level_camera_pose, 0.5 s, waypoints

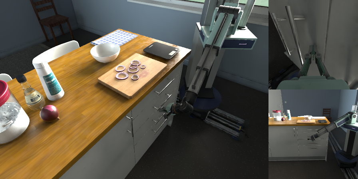R 163 941 814, -59 64 49, -50 -77 41, 0. Base. Camera 1493, -3 67 75, 100 4 0
R541735454441564549450423541000 B500500500

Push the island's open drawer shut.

R549731447441564549450423541000
